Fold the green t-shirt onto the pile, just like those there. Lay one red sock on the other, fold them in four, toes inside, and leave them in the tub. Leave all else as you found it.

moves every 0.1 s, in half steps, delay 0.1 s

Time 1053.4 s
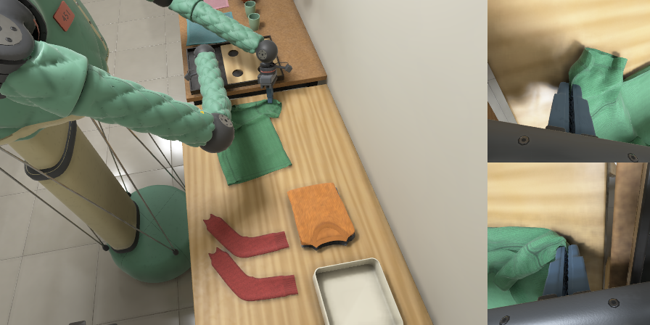C556 R447761502505593463471537589002e461683400 L509762504506593463472466410003e400674582

R497492503507500502500e507494499 L497494503508500500500
R498494507510500502500 L498494507513500502500
R498496510513500502500 L498494513513500502500
R495498515515500502500 L495496515515500502500
R495496518518500502500 L494496517518500502500
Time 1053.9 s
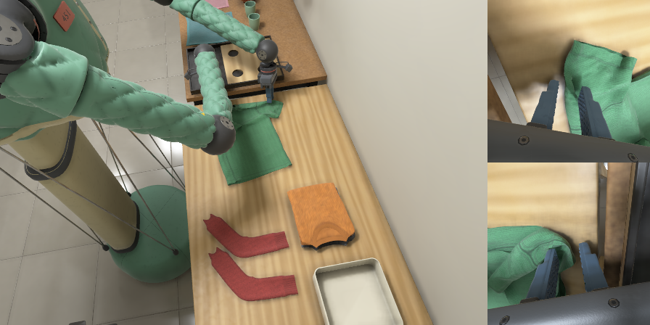C556 R447760504504596471471529591026e462683398 L509761507505596471473474407026e401673583

R495492518518500502500 L494490517518500502500
R497486514518500502500 L497484517517500503500
R497480508515500502500 L498480510514504503500
R497470503511500500500 L499476501510508502500
R499460499511498500500 L497468500511512500500
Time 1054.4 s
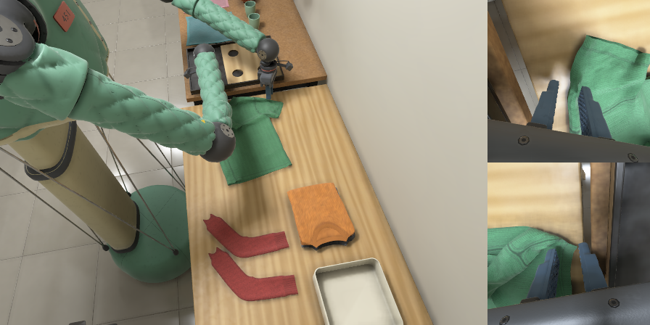C556 R446757508502599487471513595026e462684392 L508758511502599486471487405026e405669584

R499456493513498502500e517490474 L497458500513514499500
R501450486517500503500e518490461 L497450500517518501500
R503448483517500503500 L497448497518524502500
R505456479511498500500 L500452494511528500500e532474503
R507464475506498500500 L499460493506532500500
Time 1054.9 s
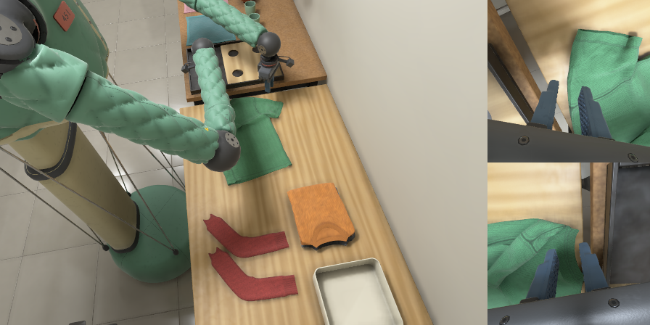C556 R447746506500600499469501595026e465683383 L508747511500600499455499411026e409665586

R505468473501496501500 L499460493503534500500
R508472471 L496462490500534500500
R510472469500496500500 L496464490500534500500
R511474465500496500500 L496466487500534500500
R514474462500496500500 L498468486500534500500
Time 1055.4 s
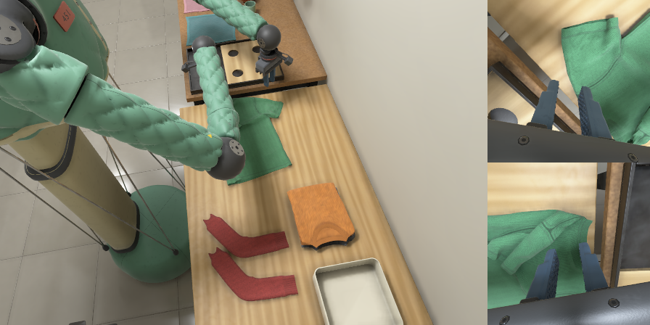C556 R450737497500600500466500594026e469679373 L508737509501600500427500431026e413657589

R517476462500496500500e520480471 L496470484500534500500
R518480461500496500500 L496472484500534500500
R518484461500496500500 L495476486501534501500
R520486460500496500500 L494482484501532501500
R518488461500496500500 L495484483500530500500
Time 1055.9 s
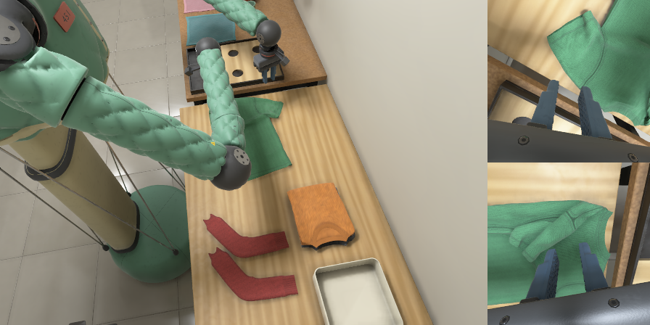C556 R455733487500600500462500593026e473675362 L507731505500600500409500458026e416654590

R517492465 L496488484500526500500
R515494469500498500500 L496492487500522500500
R512496475499498499500 L496496490500516500500
R508496482499498499500 L496496493500512500500
hold
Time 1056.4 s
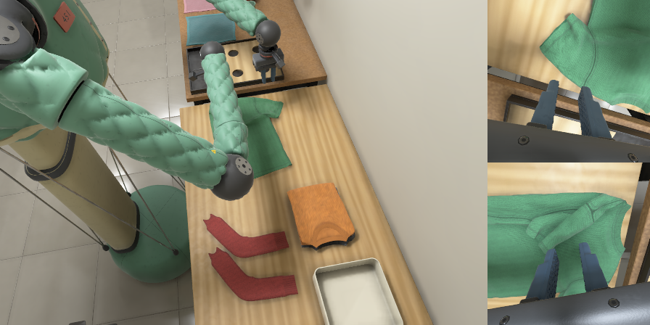C556 R459732480500600500461500592026e474673356 L507730502500600500403500475026e418653589

R499498496 L497496497500502500500
hold
hold
R505508493500494500504 L504508496500508500504
R513520488500488500500e507488493 L511522498500516500500
R522534482500482500500e509486489 L517536498500524500500
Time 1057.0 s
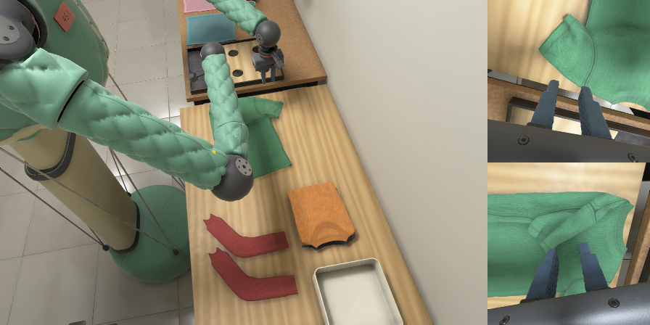C556 R460734479500600500457500591031e475672354 L507731502500600500402500481026e419653588

R528544480501476501500e508488488 L521544497500530500500
R529550476500472500500e506490486 L526552495501534499500
R531548477501474499500e506490489 L526552498501536499500
R529548478500474500500 L523552495500536500500
R528548477500474500500 L521548497499532499500
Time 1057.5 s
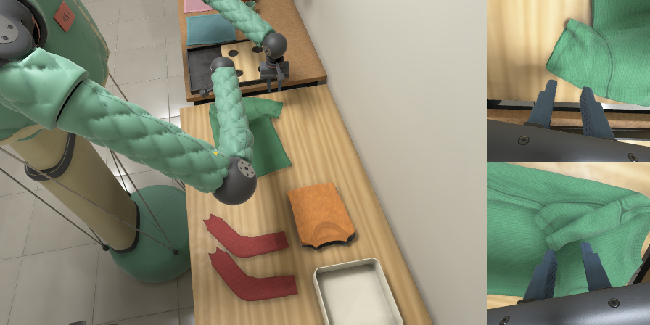C556 R467745475500600500440500580030e476670350 L513743502500600500400500507030e423655584

R522536482500480500500 L517538498499526499500
R513526488500486500500 L513526499501520499500
R506512492501492499500 L507512499501510499500
hold
R499496499500500500500 L497496497
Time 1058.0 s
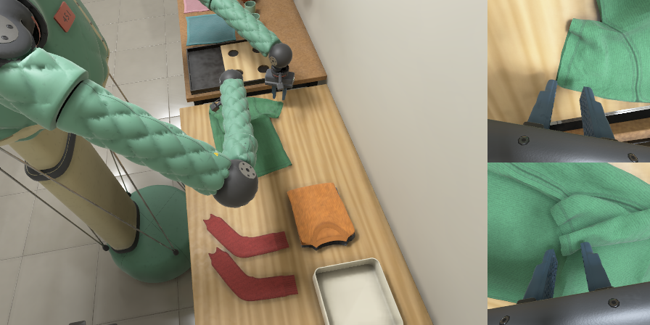C556 R473755471500600500428500569030e476669348 L518753502500600500404500528030e427657579

hold
R499500499
R497508497
R496518498
R496526498
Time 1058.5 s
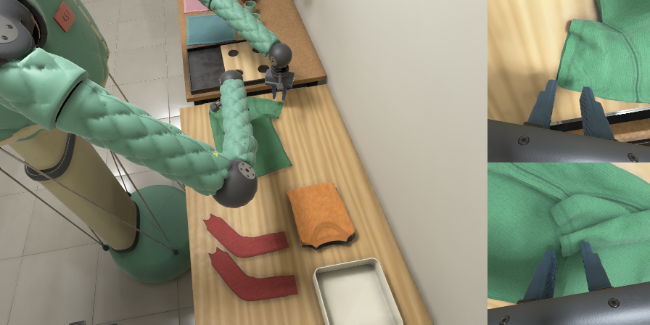C556 R473755471500600500428500569030e476669349 L518753501500600500404500528030e427657579

R497532497
R497530497e497508511
R496522498 Le512498492
R499512499
hold
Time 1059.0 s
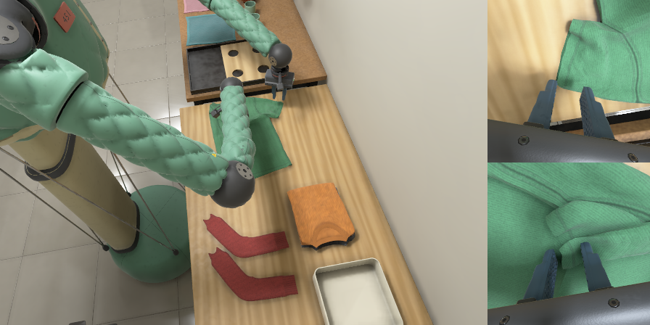C556 R472763471500600500428500569030e474671350 L518753501500600500404500528030e427657580

hold
hold
R497498500500500500497
R497498500500500500508
R496498501
R497498500501500499497
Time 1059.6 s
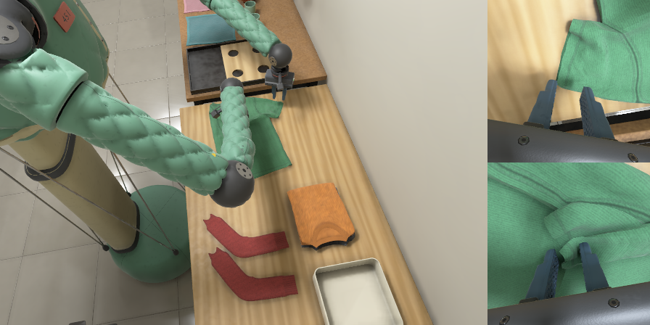C556 R472764471500600500427500569028e474672350 L518753501500600500404500528030e427656580

R494498500
R494498500500500500500
R496498501500500500497
R497500500
R497500500500500500497
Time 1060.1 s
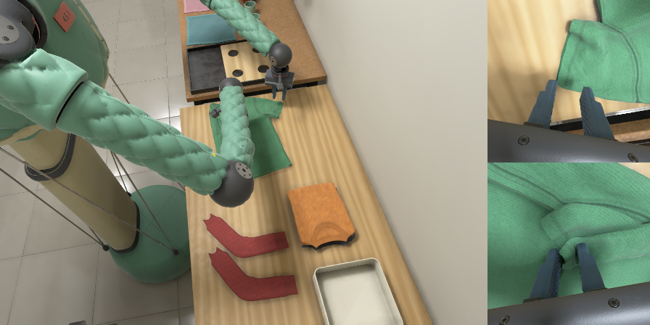C556 R472764471500600500427500569022e474672351 L518753501500600500404500528030e427656580

R496498501
R496498501500500500497
hold
R496498498500500500497
R494498500
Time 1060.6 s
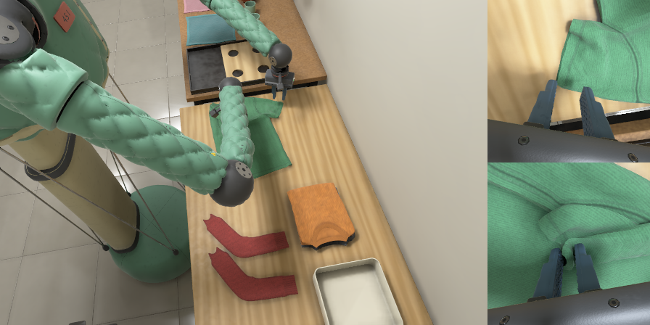C556 R471764472500600500427500569014e474672351 L518753501500600500404500528030e427656580

R497500500500500500497
hold
R499498499500500500497
hold
R497498497501500499497
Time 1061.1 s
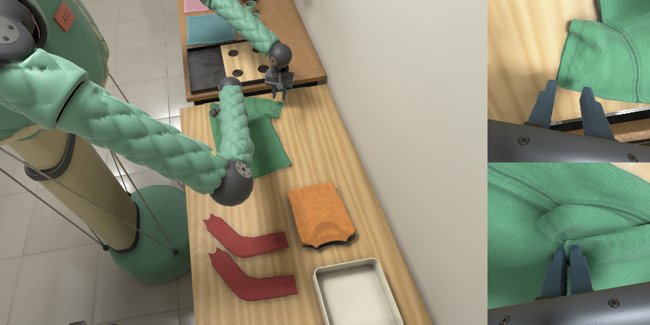C556 R471764472499600500427500569006e474672352 L518753501500600500404500528030e427656580

hold
R499494499500498500500
R500484503500496500500
R502472509500492500500
R505464514499486499508
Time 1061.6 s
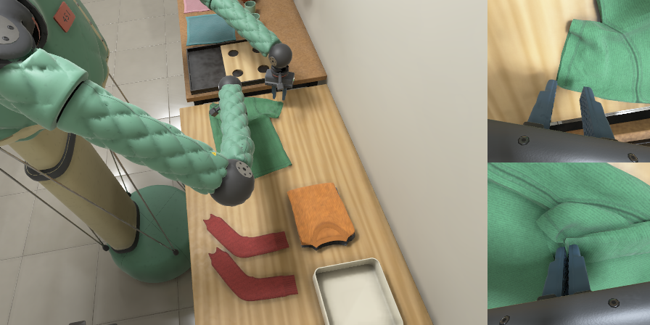C556 R471762473500600501426499567003e474672351 L518753501500600500404500528030e427656580

R506466521499482499500
R507474529500480500500
R506486536500474500500
R507494540500470500500e521482552
R507498543500466500500e519482556
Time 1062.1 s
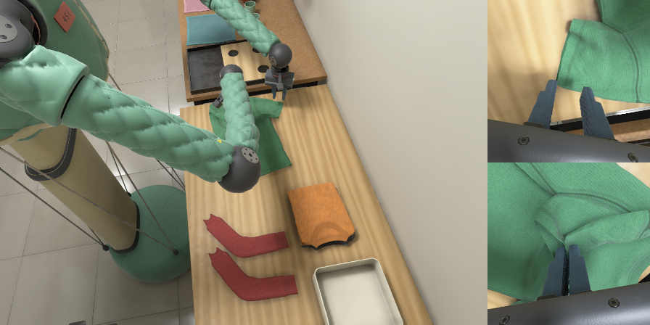C556 R473756481500600500414500551004e479668358 L518753501500600500404500528030e427656580

R507502543500464500500e513484556
R507506540501466499500e509488551
R506516533501470499500
R505520523500476500500
R504516516500482500500
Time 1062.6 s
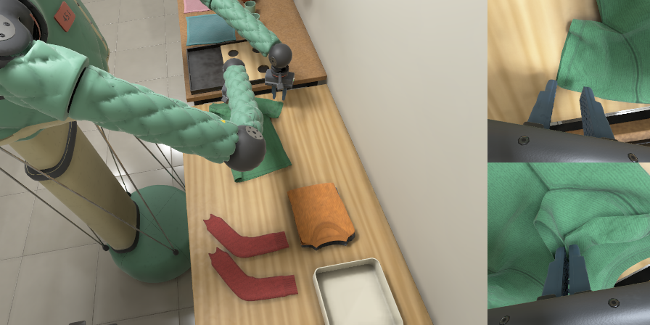C556 R475759491500600500403500523004e482664371 L518753501500600500404500528030e427657580

R501510507501490499500
hold
R499498499500498500500
hold
hold
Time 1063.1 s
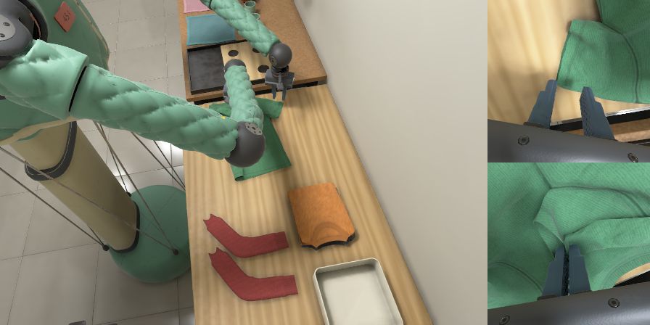C556 R476761493500600500401500516004e482664374 L518753501500600500404500528030e427656580

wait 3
R500496497500500500524
R503496497
R510496499
R514494501
R515488502
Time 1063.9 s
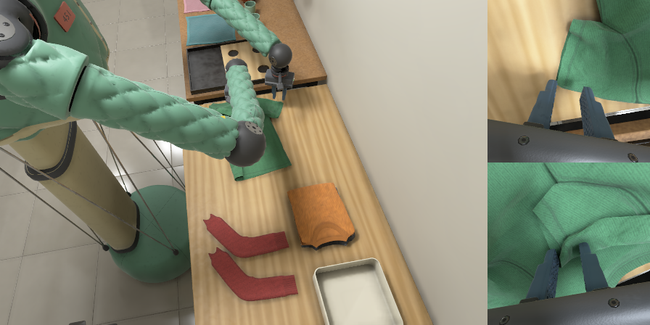C556 R477761493500600500401500516028e482664375 L518753501500600500404500528030e427656580

R514482501
R512474495500498500500
R506466489500496500500
R506452480503494500500e519472485
R510440472501490499500e524464473
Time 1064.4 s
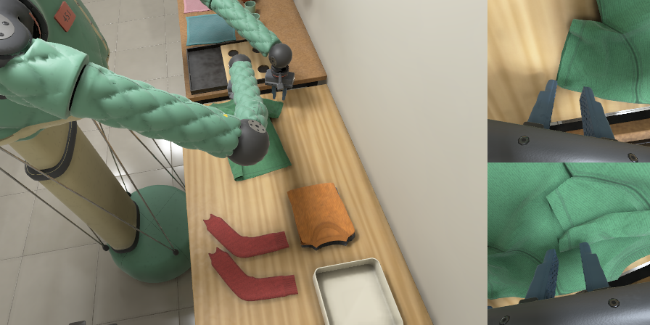C556 R481755493500600500401500514028e484661373 L518753501500600500404500528030e427656580

R516442461500486500500e521464467
R520458451499486501500e517468462
R532472440500484500500
R538488432500484500500
R547492421500484500500
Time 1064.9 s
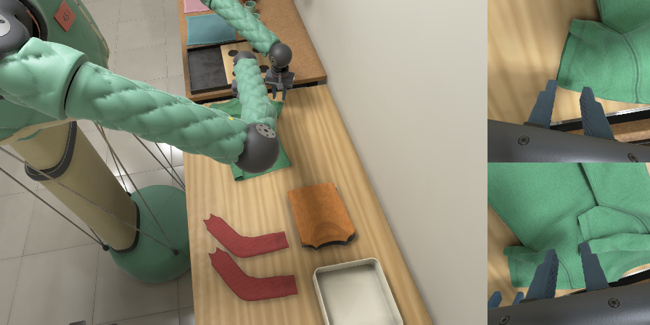C556 R487744480500600500400500501028e490651361 L518753501500600500404500528030e427656580

R550494416500484500500
R553496413500484500500e505470435
R559496407500484500500e504466434
R559496407500484500500e498470436
R557496412500484500500e495474442
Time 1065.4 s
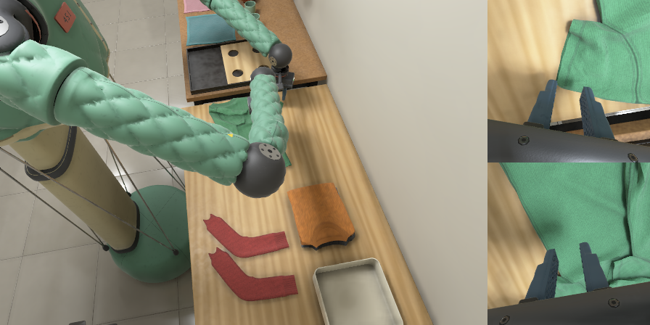C556 R502743457500600500401500486028e491643341 L518753501500600500404500528030e427657580

R556496413500484500500e495474445
R551500417500486500500e493478452
R544512427500488500500
R539528431500490500500
R531538442500492500500
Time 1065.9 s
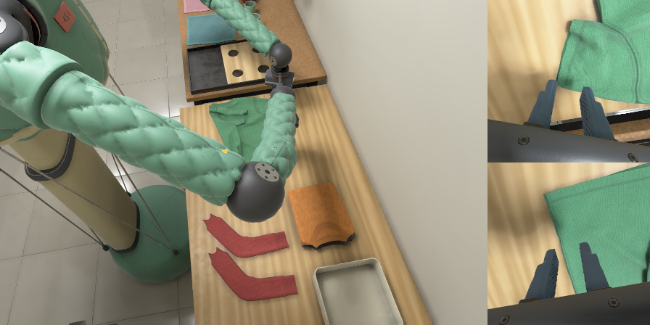C556 R516745435500600501404500473028e489636325 L518753501500600500404500528030e427656580

R526538454499494499500
R517532468499496499500
R511524476500496500500
R505510487
hold
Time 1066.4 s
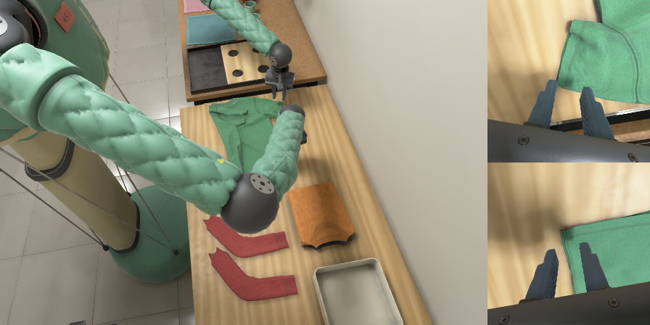C556 R522754425500600500405500468028e486638320 L518753501500600500404500528030e427656580

hold
hold
R497498500
hold
R497498500
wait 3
R486492497 L489490497
R472484493500502500500 L476484495500498500500
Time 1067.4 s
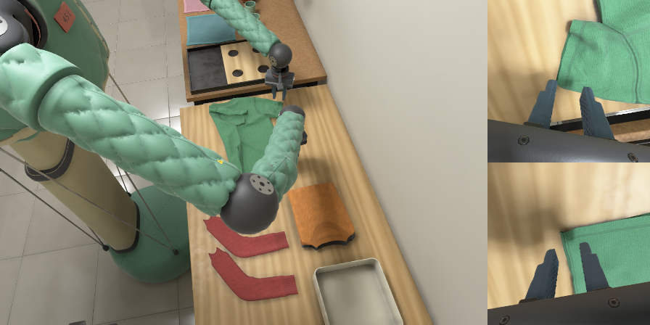C556 R522754425500600500405500468028e486638320 L518753501500600500404500528030e427656580

R458478490e499492487 L462478494
R442474488500502500500e496490481 L451474491500496500500
R434476485500504500500 L442476488500496500500
R430482483500504500500 L437482488500494500500
R430490483500504500500 L435490486500494500500
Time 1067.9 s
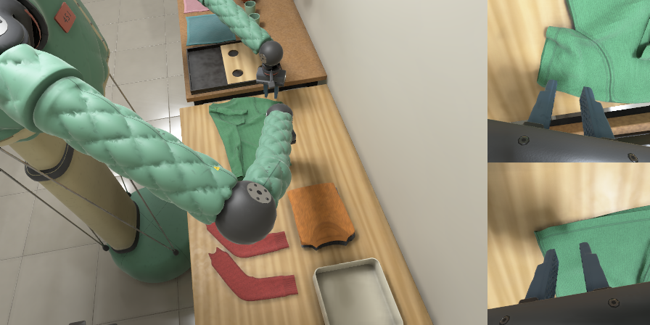C556 R510749423500600500405500470028e484636313 L508748499501600500403501526030e422655585

R430496483500504500500 L438496486500494500500
R430502483500504500500e486510485 L437504485500494500500
R429508482499504501500e488510487 L436510483500494503500
R431512485499504501500 L438516483500494503500
R438514486500504500500 L444520484500494500500
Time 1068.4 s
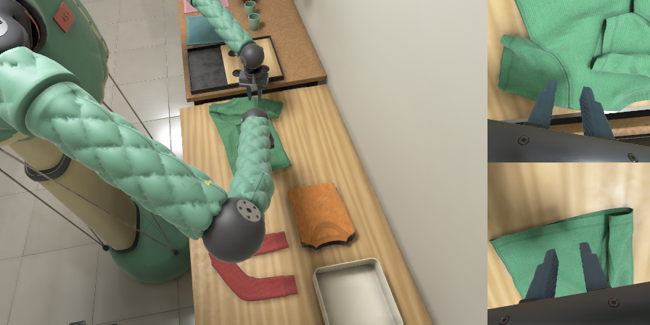C556 R491749418500600500404500474028e479638306 L491748496500600500402500520030e413657589

R451514488500504500500 L455518487
R466510490 L469512490500498500500
R482504495500502500500 L483506494500498500500
hold
hold
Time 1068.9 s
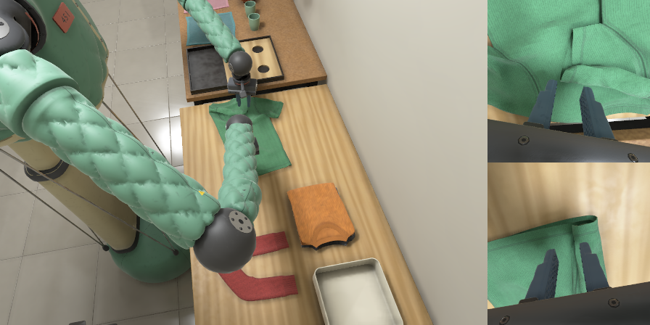C556 R480753416500600500403500477028e475641303 L481753493500600500401500516030e409660590

hold
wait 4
R499498499
hold
hold
L499506499
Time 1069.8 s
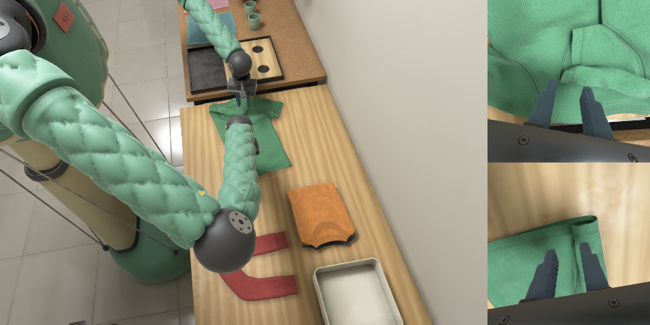C556 R480753416500600500403500477028e475641303 L481753493500600500401500516030e409660590

L499514499
L499522499
L500528500
L499532501
L500530500e510510485
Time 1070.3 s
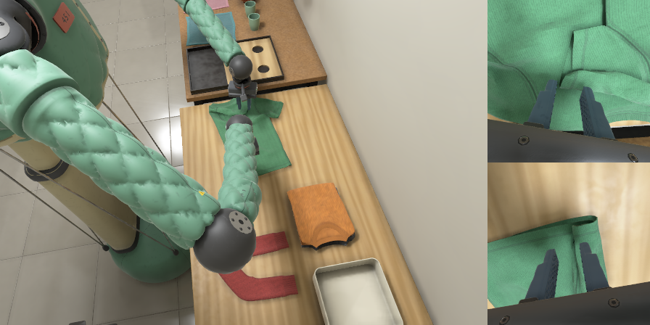C556 R480753416500600500403500477028e475641303 L481759493500600500401500516030e409663588

L500524500
L500518500
L499510499
hold
hold
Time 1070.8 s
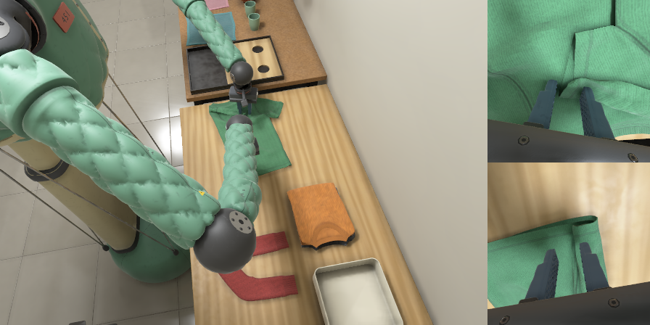C556 R480753416500600500403500477028e475641303 L481764493500600500401500516030e409664586

R499498499 L497500500500500500497
L497500500500500500496
L497500500500500500508
L496498498500500497497
hold
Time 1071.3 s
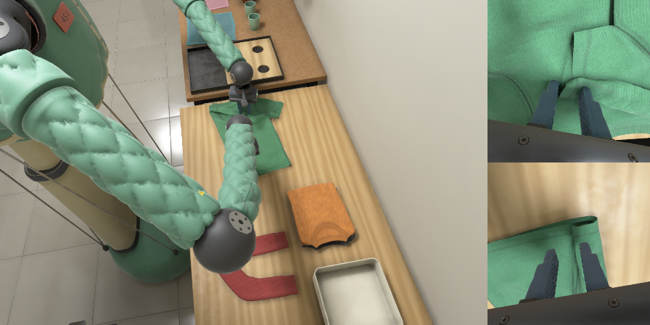C556 R480753416500600500403500477028e475641303 L481764493500600500401500516028e409664586

L494500500500500500497
hold
L497500500500500500497
L497500500
L496500501500500500497
